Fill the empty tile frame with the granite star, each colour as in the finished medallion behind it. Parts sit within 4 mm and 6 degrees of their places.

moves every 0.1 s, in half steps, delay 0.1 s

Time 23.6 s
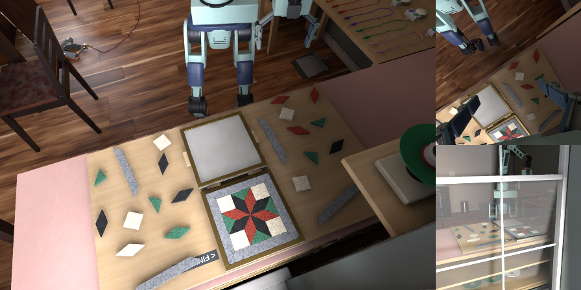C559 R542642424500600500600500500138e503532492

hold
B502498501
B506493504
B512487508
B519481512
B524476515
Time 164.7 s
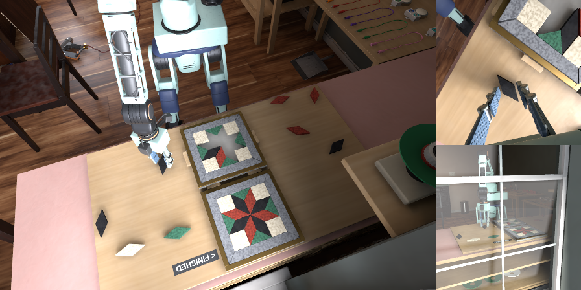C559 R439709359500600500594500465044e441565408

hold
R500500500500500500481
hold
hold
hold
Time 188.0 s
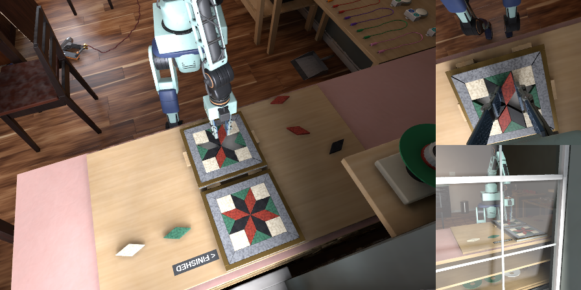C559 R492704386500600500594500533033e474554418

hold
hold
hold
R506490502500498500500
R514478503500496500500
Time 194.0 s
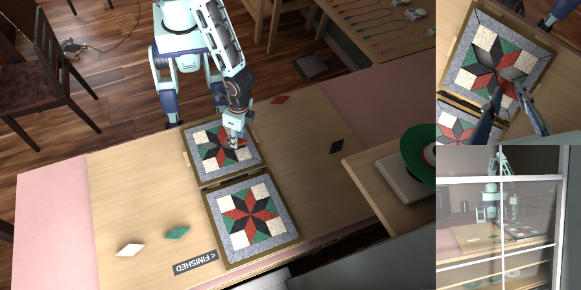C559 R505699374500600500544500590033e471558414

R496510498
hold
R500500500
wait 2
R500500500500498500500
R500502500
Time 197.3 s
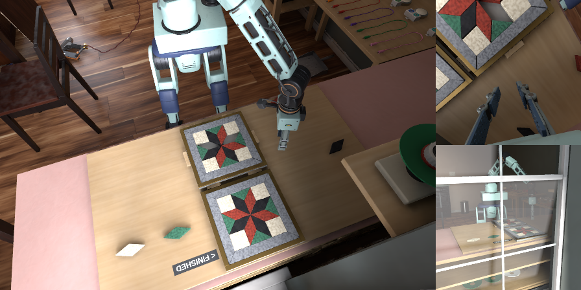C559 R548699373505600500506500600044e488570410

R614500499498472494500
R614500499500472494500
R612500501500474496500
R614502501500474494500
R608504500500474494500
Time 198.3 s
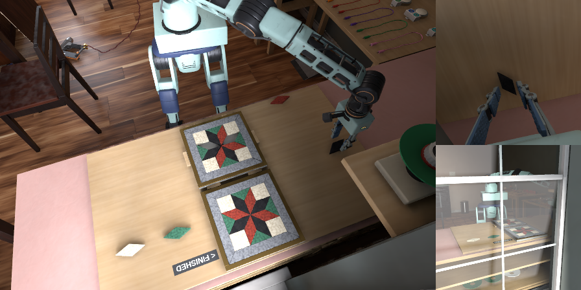C559 R596704372511599504465500594044e518607414

hold
R500500498500500500500
hold
hold
hold
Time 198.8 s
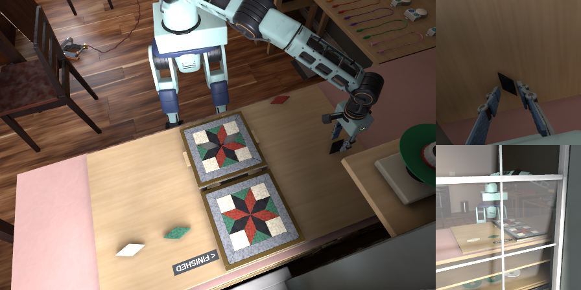C559 R597704372511599504465500594044e518608414

R500504500
R500510500
R500518500
R500522500
R500518500
R500510498
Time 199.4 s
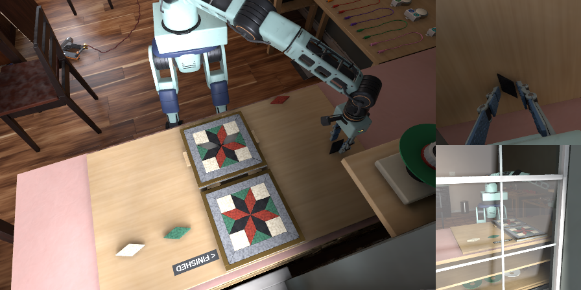C559 R597708372511599504465500594044e518610414

hold
hold
hold
R500500500500500500481
hold
hold
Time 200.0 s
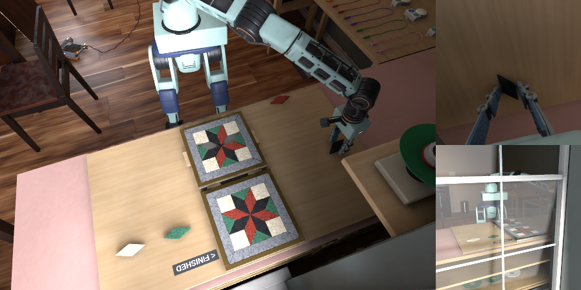C559 R597709372511599504465500594043e518611414

hold
hold
hold
R500490500
R500474502
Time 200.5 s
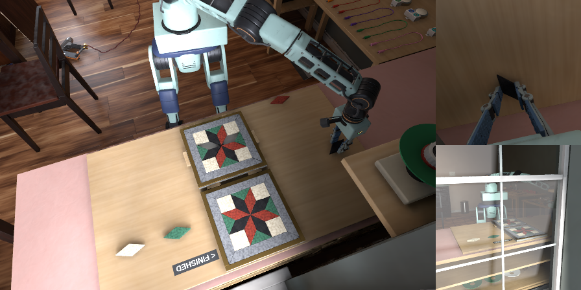C559 R597709372511599504465500594033e518611414

R488458501
R468448502
R442454505
R413472507
R395490510502502502500e417420473
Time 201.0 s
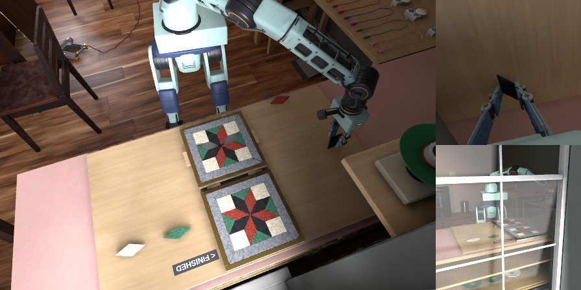C559 R590699373512599504465501594033e511596411

R389496509
R391500512
R393502514
R393502512
R391500510
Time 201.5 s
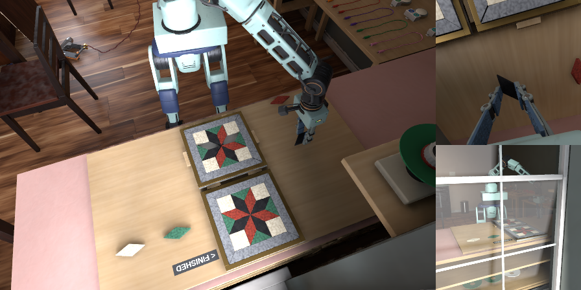C559 R561697376512599504465501594033e489576406

R393500510
R393500510
R391500510502502502500
R393500510
R395500510
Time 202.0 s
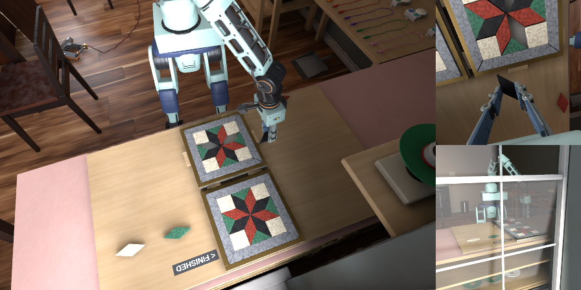C559 R531697379512599504466500594033e471564408

R393502510
R403504510
R417508509
R444512507
R472516502
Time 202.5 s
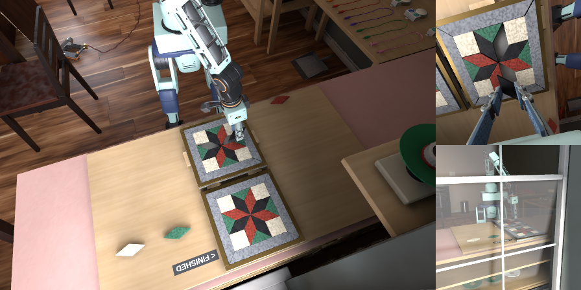C559 R504698382512599504466500594033e454558411

R492514500
hold
hold
hold
R500500500
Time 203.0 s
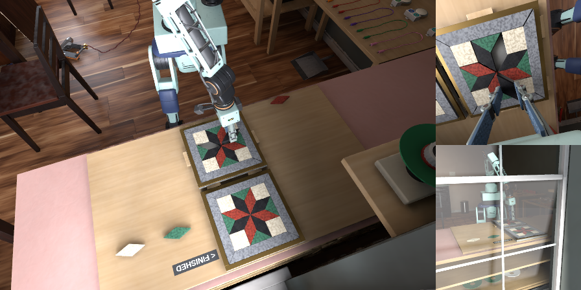C559 R501701382511599504466500594033e453559410

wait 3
R500502500
R500506500
R500510500
R500512500
R500512498
R500508498
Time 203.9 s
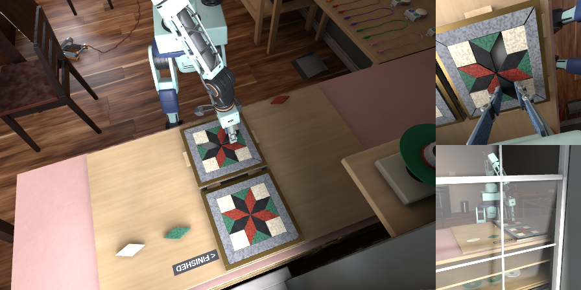C559 R501703382511599504466500594033e453560409

hold
R500500500
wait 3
R500500500500500500511
hold
hold
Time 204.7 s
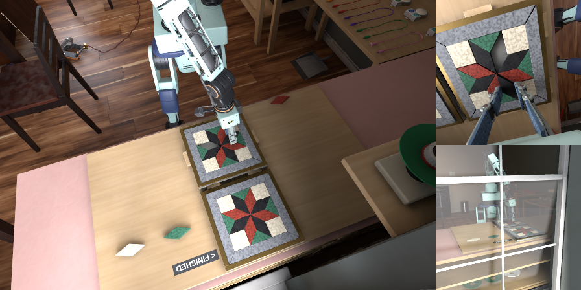C559 R501704382511599504466500594038e454561409

hold
R502496502
R506486506500502500500
R517478517500504502500
R534482532498506502500
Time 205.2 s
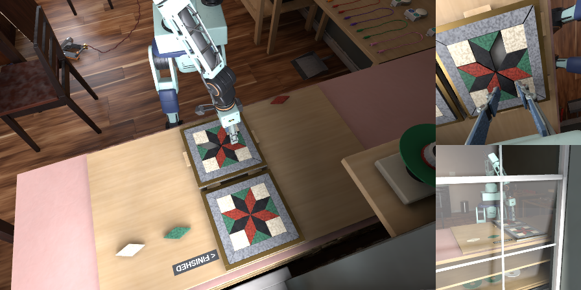C559 R502702383511599504467500594044e454560410

R551490547498510504500
R565496560500512504500
R570498564500512504500
R572500566498512504500
R572500566498514504500e576492533
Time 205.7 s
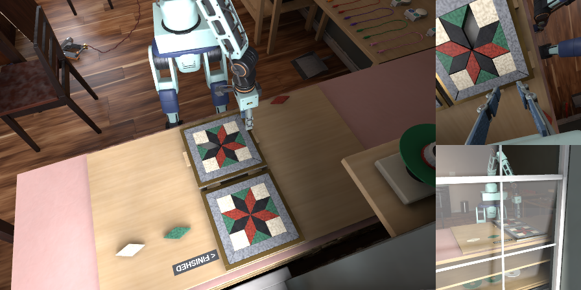C559 R518700398508600502476500597044e471554416

R572500566500514504500e570496534
R570498564500512504500
R572498566500512504500
R572500568500514504500
R572502566500514504500
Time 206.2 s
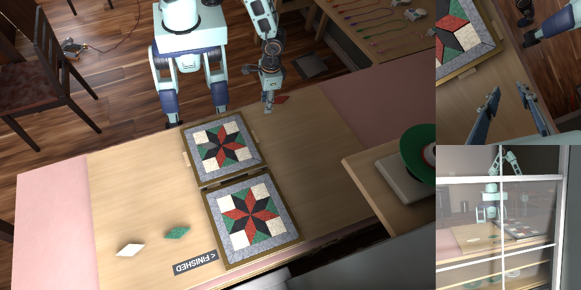C559 R538699416504600500489500599044e491553427

R568506562500512504500
R555512551500510504500
R540518538500508502500
R521520519
R506516504
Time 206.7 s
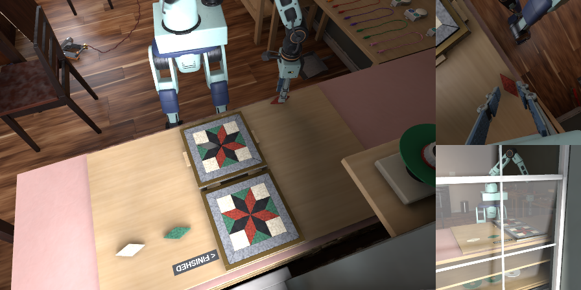C559 R553703430500600499499501600044e507557436

R500508500
R500502500
hold
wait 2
R500504498
R500510498
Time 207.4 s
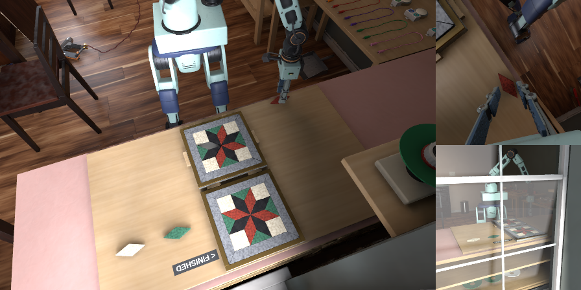C559 R553704430500600500499500600044e509558436

R500518500
R498522500
R500516500
R502508500
R500504500
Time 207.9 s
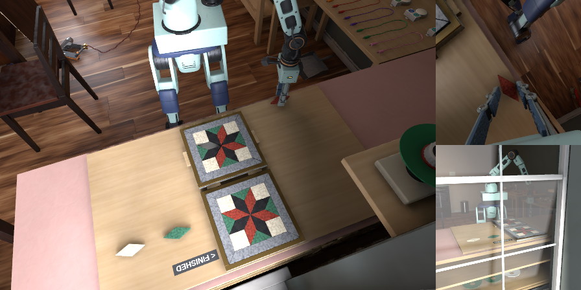C559 R553709430500600500499500600044e511561436

hold
hold
hold
R500500500500500500481
hold
hold
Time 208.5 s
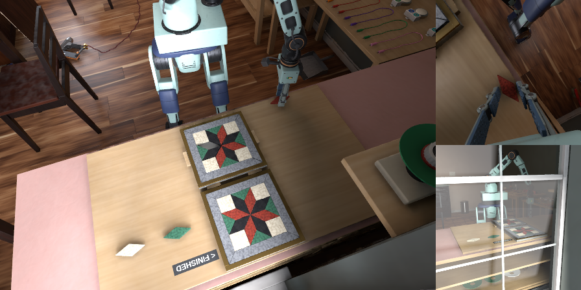C559 R553709430500600500499500600043e512561436

hold
hold
hold
R500490500
R500476500500502500490
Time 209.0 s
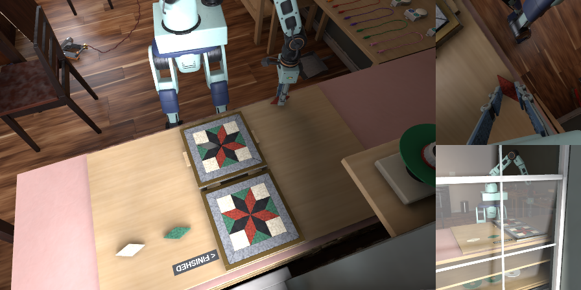C559 R553709430500600500499500600033e512561436

R492462496500504500500
R477452485502506500500
R456458467502510502500
R437474450500512500500
R423488441500514500500
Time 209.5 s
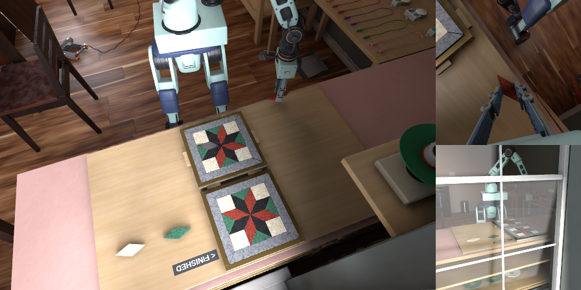C559 R548699426500600500504500600033e503554435

R419496439500514500500
R419500439500514502500
R419500439500514502500
R421500439500514502500
R421500439500514500500
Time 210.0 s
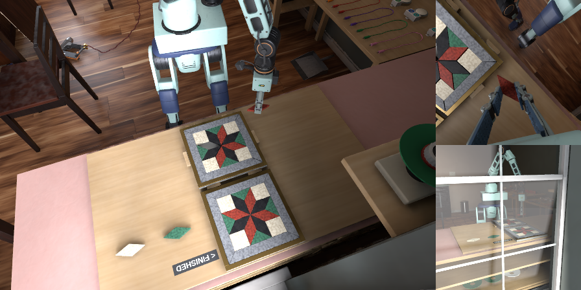C559 R526698410500600500517500599033e488550429

R419500439500514500500
R419500439498514502500
R421500439498514502500
R421500439500514500500
R419500439500514500500
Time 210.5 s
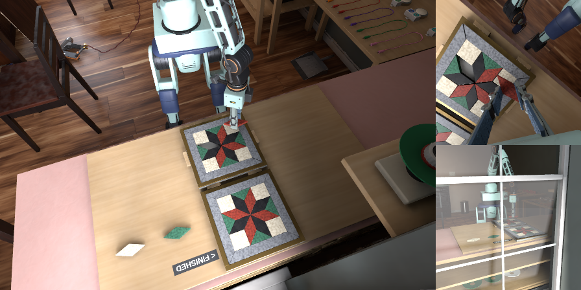C559 R504698393500600500530500595033e474550422

R419500439500514502500
R427502444500512502500
R441508454498510500500
R458512467498508500500
R481516485
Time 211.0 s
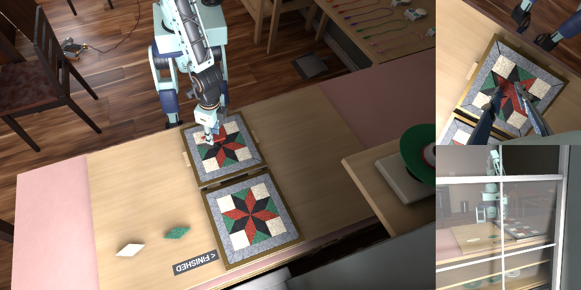C559 R483699377500600500541500591033e460553416

R496512496
R500506500
hold
hold
R500500500
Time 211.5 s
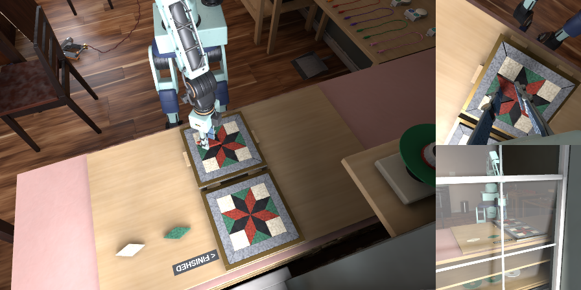C559 R481701375500600500543500590033e459555415

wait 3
R500502500
R498506500
R498508500
R500510500
R500510500
R500508500
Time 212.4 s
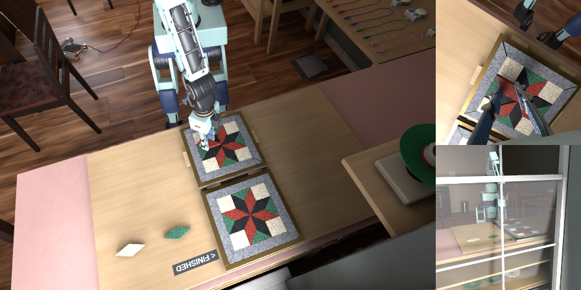C559 R480703375500600500543500590033e459556413

hold
hold
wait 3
R500500500500500500540
R500500500500500500540
R500500500500500500540
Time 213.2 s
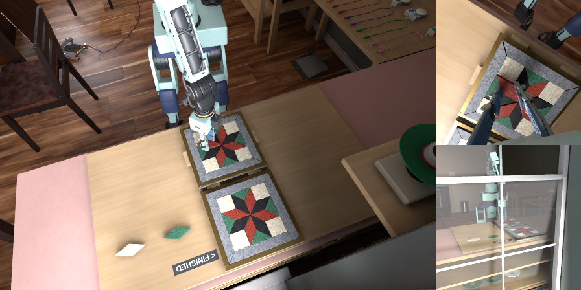C559 R480704375500600500543500590035e460557413

R500500500500500500540
R500500500500500500540
R500500500500500500540
R500500500500500500540
R500500500500500500540
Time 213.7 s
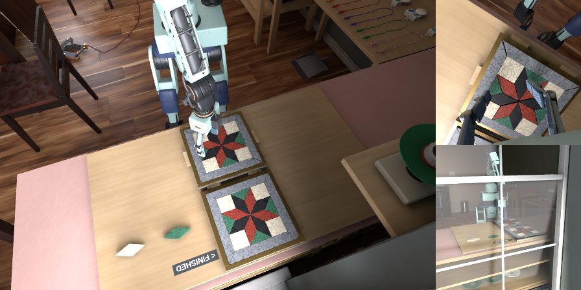C559 R480704375500600500543500590100e460557413

R500500500500500500531
hold
hold
hold
R500492500
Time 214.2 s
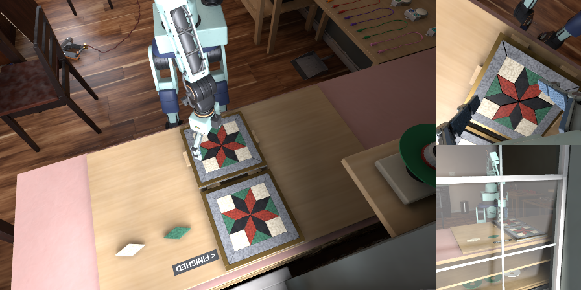C559 R480704375500600500543500590138e460557413

R500476500
R502458502
R506442504
R516430509
R531424518
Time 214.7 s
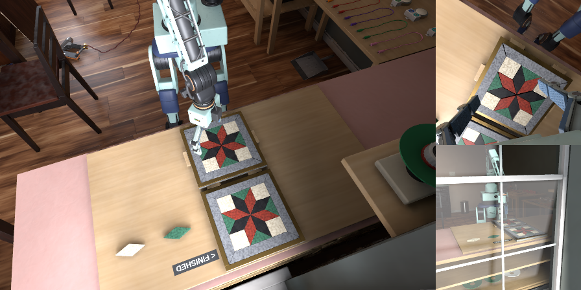C559 R481693376500600499543501590138e458551418

R545434527
R550454529
R541474524
R527486516
R514492507
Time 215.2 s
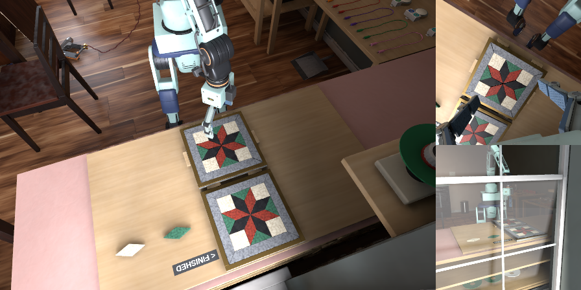C559 R492680382499600499543501590138e461542430

R506498502
hold
hold
R500500500
hold
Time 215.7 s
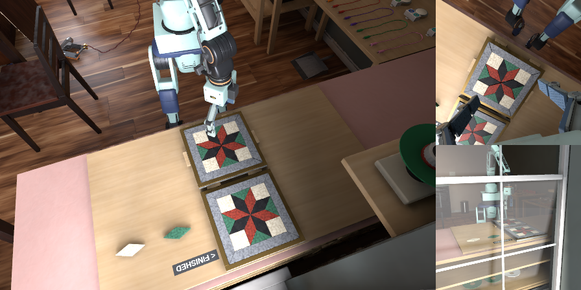C559 R493679383500600500543500590138e462542431

hold
hold
hold
hold
hold
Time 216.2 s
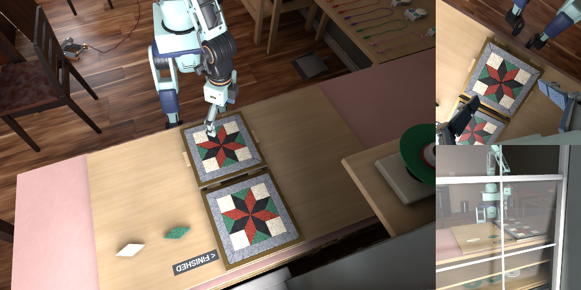C559 R493679383500600500543500590138e462542431

done
